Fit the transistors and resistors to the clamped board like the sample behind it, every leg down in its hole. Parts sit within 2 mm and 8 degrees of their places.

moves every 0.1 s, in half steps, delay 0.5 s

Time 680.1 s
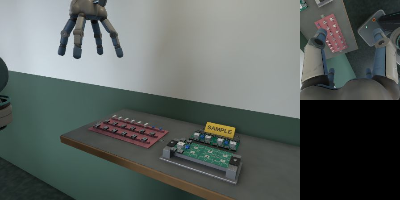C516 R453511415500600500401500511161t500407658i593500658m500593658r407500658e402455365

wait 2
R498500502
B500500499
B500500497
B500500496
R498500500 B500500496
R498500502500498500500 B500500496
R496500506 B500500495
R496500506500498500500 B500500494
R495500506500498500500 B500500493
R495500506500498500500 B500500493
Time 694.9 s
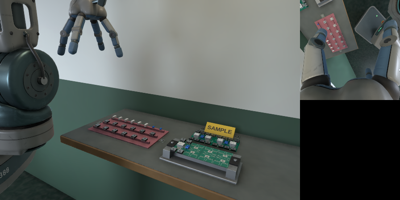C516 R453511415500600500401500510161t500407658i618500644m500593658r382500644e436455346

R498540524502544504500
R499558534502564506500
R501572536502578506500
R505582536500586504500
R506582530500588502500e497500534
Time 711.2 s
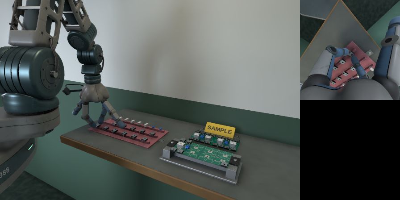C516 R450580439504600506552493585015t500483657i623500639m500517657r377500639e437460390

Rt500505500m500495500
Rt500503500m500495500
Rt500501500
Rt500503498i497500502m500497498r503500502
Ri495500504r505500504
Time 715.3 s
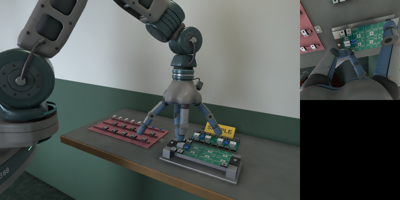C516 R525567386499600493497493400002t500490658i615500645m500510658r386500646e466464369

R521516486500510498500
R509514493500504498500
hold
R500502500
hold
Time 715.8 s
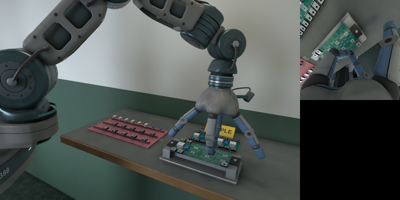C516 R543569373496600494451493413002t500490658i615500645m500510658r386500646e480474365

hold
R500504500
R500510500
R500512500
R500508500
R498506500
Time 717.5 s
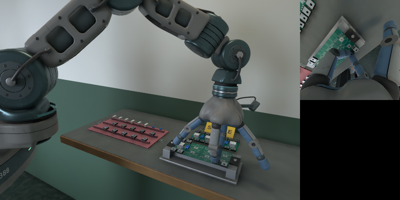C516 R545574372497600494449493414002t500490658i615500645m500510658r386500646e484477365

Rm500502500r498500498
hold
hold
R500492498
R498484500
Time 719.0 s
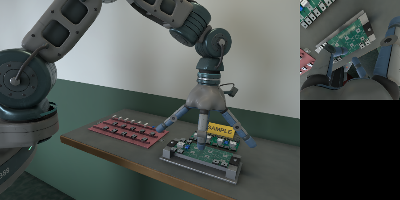C516 R535568381498600494473493404025t500478657i624500638m500521657r376500638e476471367

R433500562500410502500
R435500559500410500500
R435500559500410500500
R433498562500410502500
R435498561500410502500
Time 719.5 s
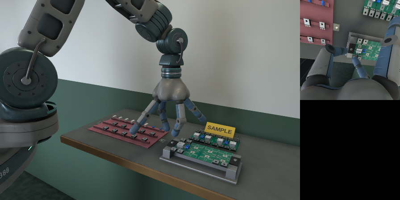C516 R515568400504600494550493414026t500477657i624500638m500523657r376500638e462463372

R433500562500410500500
R429500564500410500500
R427500566500410502500
R425502570500412502500
R425504570500418500500
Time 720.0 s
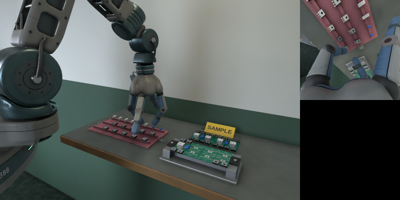C516 R497567417507600499598493481026t500477657i624500638m500523657r376500638e453460375

R431510564500432500500
R442518551500448500500
R461526535500464500500
R476530524500476500500
R487526511500488502500
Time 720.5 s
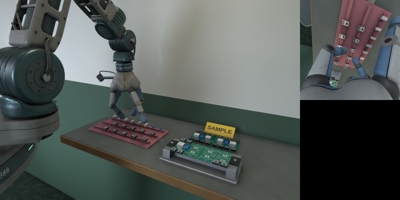C516 R478568435506600504580493559026t500477657i624500638m500523657r376500638e447460380

R496518504502496502500
R500508500
hold
R500500498
hold
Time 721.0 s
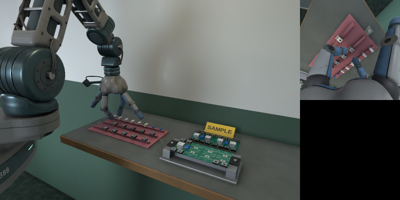C516 R466574445504600505552493585026t500477657i624500638m500523657r376500638e444462390

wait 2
R500508500t500501500m500498499
R500516500t500502499i498500502m500496498r502500502
R500518500t500504500i500500499m500495500r500500499
R500516500m500497501
R500512500t500503501m500497501
R500508500t500501499m500498499
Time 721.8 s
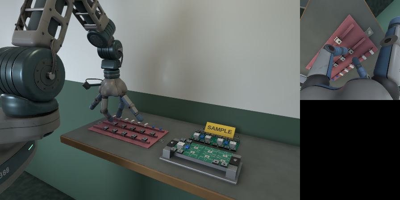C516 R466575445503600506551493586026t500477657i624500638m500523657r376500638e445463391

Rt500502499i498500502m500496498r502500502
Ri499500500m500498499r501500500
Rt500502500i498500502m500498499r502500502
Rt500503501i501500499m500498501r499500499
hold
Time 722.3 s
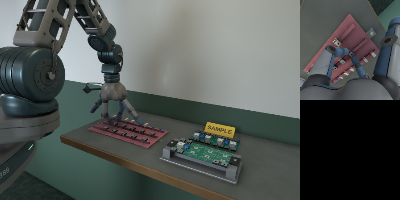C516 R466580445503600506551493586018t500481657i624500638m500518657r376500638e445464393

Rt500503501m500498502
Rt500504500m500497501
Rt500505500m500496500
Rt500505500m500495500
Rt500503500m500495500
Rt500500499m500495500
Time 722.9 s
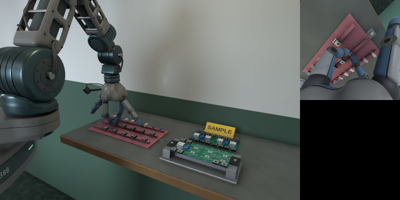C516 R466580446503600506551493586010t500485657i623500639m500514657r377500639e446464393

Rt500504498i499500501m500496498r501500501
Ri498500502r502500502
Ri497500503r503500503
Ri497500503r503500503
hold
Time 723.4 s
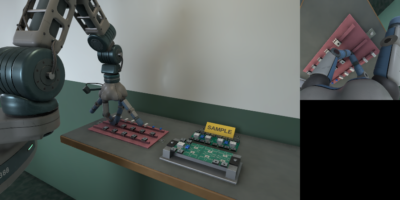C516 R466579445503600506551493586002t500490658i624500638m500510658r376500638e445464393

hold
R500502500
Ri499500501r501500501
R500500500
R500498500
R500490500
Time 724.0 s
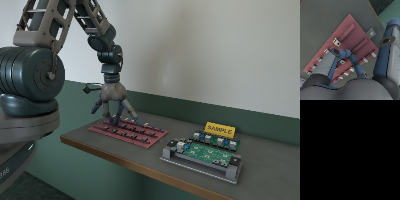C516 R466579445503600506551493586002t500490658i620500642m500510658r380500642e445464393

R502480498500502500500
R507468493500508500500
R517458485500518500500
R534458469500534500500
R550464452500550500500
R565476439498566500500
R573488432498578500500
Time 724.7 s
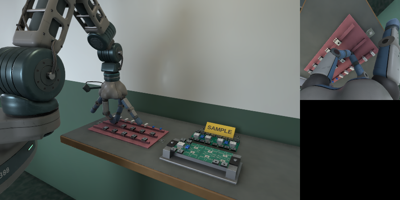C516 R466577445503600506552493585002t500490658i619500643m500511658r381500643e445463392

R573496434500586500500
R569500434500588500500
R567500436500588500500
R565500441500588500500
R564500443498588498500
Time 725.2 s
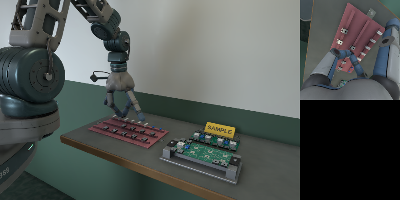C516 R477568435505600504579493561002t500490658i619500643m500511658r381500643e446460382

R562500443498588498500e529508488
R560500443500588500500
R561500441500588500500
R562500443500586498500
R564500443500586498500
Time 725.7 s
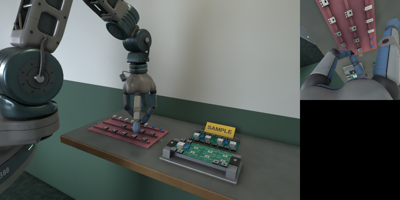C516 R495567418506600499599494484002t500490658i619500643m500511658r381500643e451460376

R567500438500588498500
R571500436500588500500
R573500434500586500500
R573502432500580498500
R567504436500568498500
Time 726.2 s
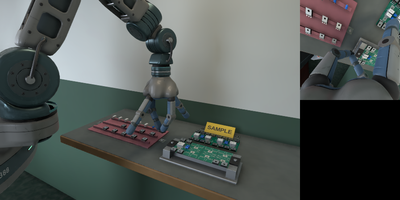C516 R512567403504600494556493417002t500490658i619500643m500511658r381500643e459462373

R558506445500552498500
R545510456500536498500
R534514469500524498500
R519516484500512500500
R507514493500504500500
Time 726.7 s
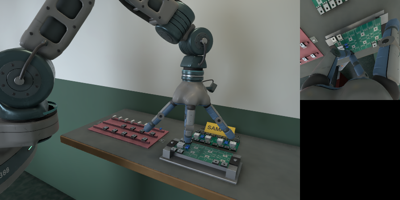C516 R530568385498600493479493402002t500490658i619500643m500511658r381500643e472468369

hold
R498502500
hold
hold
R500506502
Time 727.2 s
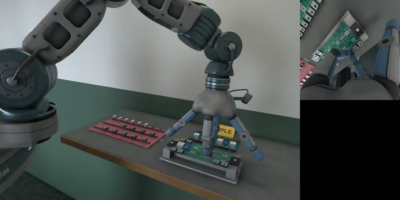C516 R541571375496600494449493414002t500490658i619500643m500511658r381500643e480474365

R500510502
R500510500
R500506500
R500506500
R500506500
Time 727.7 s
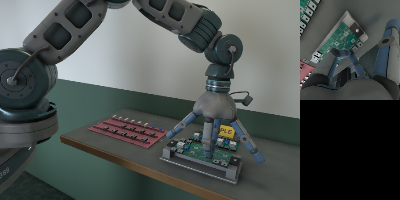C516 R541572375497600494449493414002t500490658i619500643m500511658r381500643e481474365

hold
hold
hold
R500502500
Rm500496497
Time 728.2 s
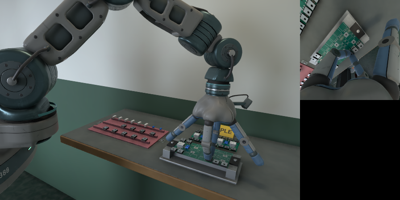C516 R541574375497600494449493414002t500490658i619500643m500511658r381500643e481475366

R500502500t500501499i501500499m500498498r499500499
Rt500497499i503500497m500502499r497500497
Rt500494500i505500496m500505500r495500496
Rt500494500
hold
hold
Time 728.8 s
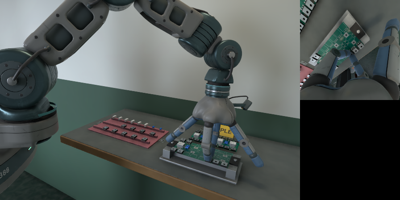C516 R541575375497600494449493414002t500490658i619500643m500511658r381500643e482475366

Rr499500499
hold
hold
hold
R500492500
R498484502
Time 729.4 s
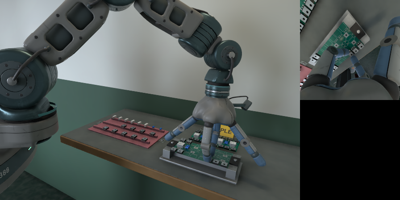C516 R541575375497600494449493414013t500484657i624500639m500516658r376500638e482475366

R489476509500496500500
R473472516500486500500t500494500m500506500
R454474530500470500500m500507500
R439482543500454500500t500495500
R426490554498436502500
R418494559498422502500
R418498557500414500500
R422500554500412500500
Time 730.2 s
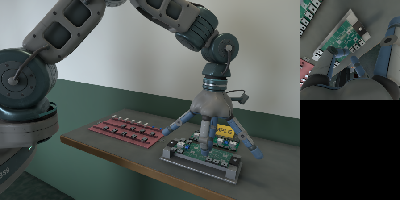C516 R539570377497600494453493412015t500483657i624500639m500517658r376500638e478472366

R426500552500412502500e456482500
R430500550500412502500e461486495
R431500546500412502500
R432498548500412502500
R434498549500412502500
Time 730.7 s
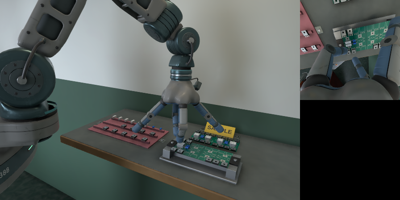C516 R520567390502600493513493401026t500478657i624500639m500523658r376500638e464463370

R433500545500412502500
R433500545500412500500
R432500548500412500500
R428500552500412502500
R426500552500412502500
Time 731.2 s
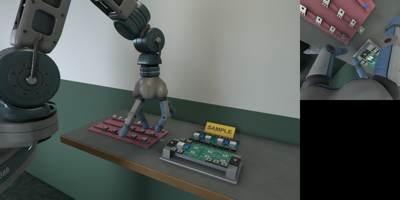C516 R501567404506600496581493443026t500478657i624500639m500523658r376500638e452459370

R422502554500412500500
R420504557500416500500
R426510552500430502500
R439518543500446502500
R456526532500462500500
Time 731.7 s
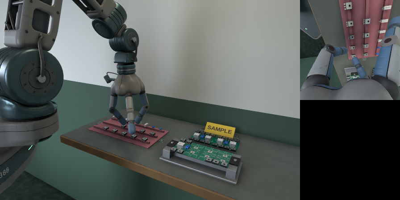C516 R482567417507600501597493521026t500478657i624500639m500523658r376500638e445457371

R474530520500474500500
R487526509
R496518500502496502500
R500508500
R502502500500500500500
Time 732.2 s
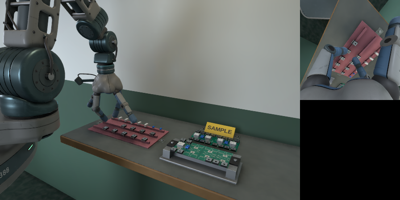C516 R463570431504600505561493579026t500478657i624500639m500523658r376500638e440457376

hold
R500500500
Rt500501500m500499499
R500508500t500502499i499500501m500495498r501500501
R500516500t500504500i500500499m500495500r500500499
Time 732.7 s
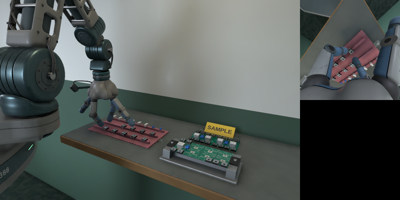C516 R459575434503600506551493586026t500478657i624500639m500523658r376500638e441459382

R500518500t500504500r500500499
R500516498t500504501i501500499m500497501r499500499
R500512500t500502499i499500501m500497498r501500501
R500508500t500501500i501500500m500499500r500500501
hold
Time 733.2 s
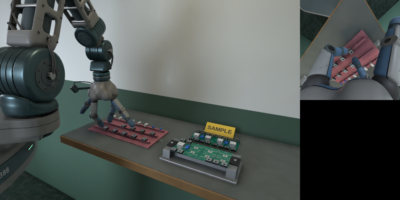C516 R459577434504600506551493586022t500479657i623500639m500520657r376500638e441459382

hold
Rt500505500m500496500
Rm500495500
Rt500505500m500495500
Rt500505500m500501500
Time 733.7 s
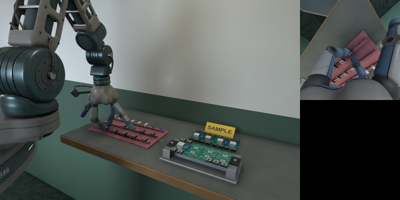C516 R459580434504600506551493586014t500483657i624500638m500516657r376500638e442460385

Rt500505500m500501500
Rt500505500
Rt500501499i499500501m500495498
Rt500501499i497500503m500494498r502500502
Ri496500504r503500503
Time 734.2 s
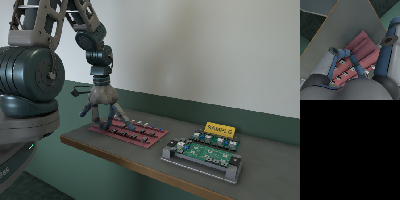C516 R459580434504600506551493586006t500488658i624500638m500513658r376500638e442460385

Rr504500503
Ri497500502r503500503
hold
Ri498500502r504500503
Ri496500503r502500501
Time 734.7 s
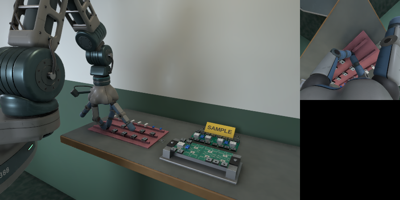C516 R459580434504600506551493586002t500492657i623500639m500513657r377500639e442460385

R500500498
Rr503500502
R500498500
R500496500
R500488500
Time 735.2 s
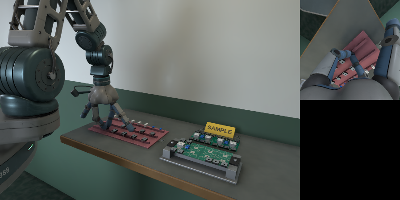C516 R459580434504600506551493586002t500492657i619500643m500513658r382500644e442460385

R502478498500502500500
R509464493500510500500
R521456484500522500500
R542458471500542500500
R563466457500560500500
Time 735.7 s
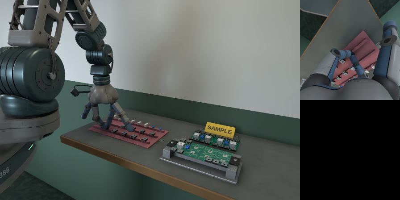C516 R459579434504600506551493586002t500492657i615500645m500512658r385500646e442460385

R576478448500578500500
R582490443500590500500
R580498443500594500500
R576500446500594500500
R572500448498594500500
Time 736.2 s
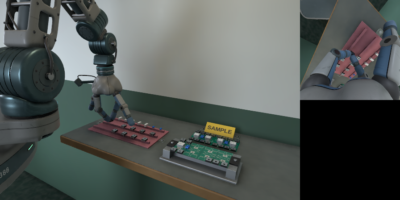C516 R466569429505600505569493572002t500492657i615500645m500512658r386500646e441457376

R570500450498596500500
R570500452500596498500
R568500450500596498500
R568500450500594500500e540512495
R570500450500594500500
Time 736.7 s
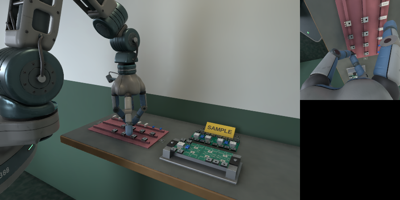C516 R487567414507600500600493496002t500492657i615500645m500512658r386500646e445457371

R574500448500596498500
R576500448500596498500
R580500445500594498500
R584502441500590500500
R576504444500578500500
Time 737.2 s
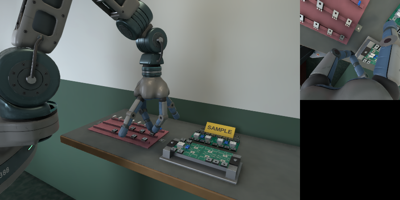C516 R505567401503600495560494420002t500492657i615500645m500512658r386500646e454459371

R568506450498562498500
R553510462498544498500
R540514473500530498500
R523516484500516498500
R509514493
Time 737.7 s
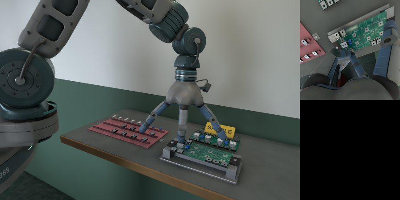C516 R526568386498600494478493403002t500492657i615500645m500512658r386500646e467465369

hold
R500502500
hold
hold
R500506500
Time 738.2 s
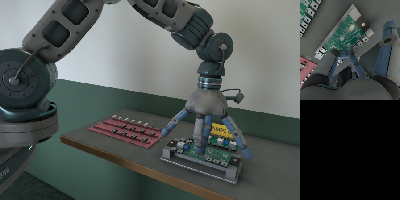C516 R537571378496600494449493415002t500492657i615500645m500512658r386500646e477471367

R500510500
R500510500
R500508500
R498506500
R500506500
hold
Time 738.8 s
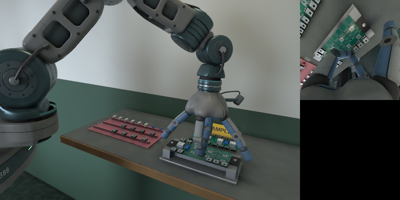C516 R537572378497600494449493414002t500492657i615500645m500512658r386500646e478472367

R500500500
hold
hold
R500502500
R500504500
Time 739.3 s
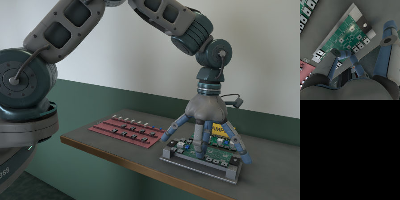C516 R537574378497600494449493414002t500492657i615500645m500512658r386500646e479473367

Rt500499499i502500499m500498499r497500498
Rt500495500i506500495m500501500r493500495
Rt500493500i508500493m500504500r491500493
hold
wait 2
Rr499500499
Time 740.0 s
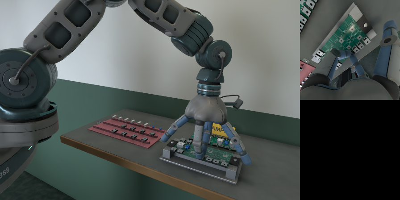C516 R537575378497600494449493414002t500491657i616500645m500512657r385500645e479473367

R500498500
R500492500
R498484502
R489476511500492500500
R476470522500482502500t500494500m500506500
R459474541500462500500t500493500
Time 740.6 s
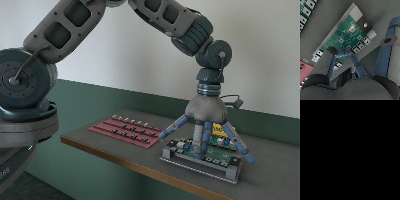C516 R537575378497600494449493414013t500484657i624500639m500516657r376500638e479473367

R446482554500442500500
R435490565500422500500m500503500
R433496566500410502500
R435498563500406502500
R441500561500406502500
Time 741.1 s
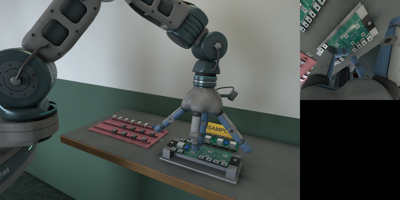C516 R534569381497600494457493410018t500481657i624500639m500519657r376500638e476470368

R442500557500406500500
R444500555500406500500e470490500
R446500552500406500500
R446500551500406502500
R446500554500404502500
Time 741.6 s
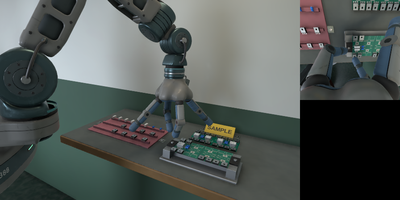C516 R517567398502600493533493406026t500477657i624500639m500523657r376500638e463464373

R446500554500404502500
R446498554500406500500
R442500557500406500500
R439502561500406500500
R437504563500410502500
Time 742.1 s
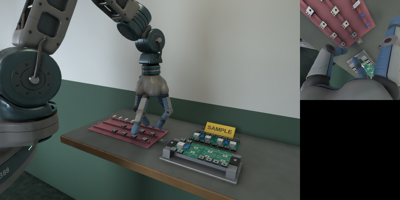C516 R502567413507600497594493465026t500477657i624500639m500523657r376500638e455461374

R441508559500420502500
R446516554500432500500
R461526539500450500500
R474532526500468500500
R487526513502482500500
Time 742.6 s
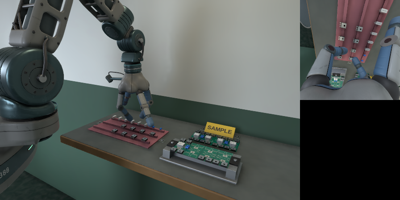C516 R487568429507600503586493550026t500477657i624500639m500523657r376500638e450460378

R496518504
R500510498
hold
hold
hold
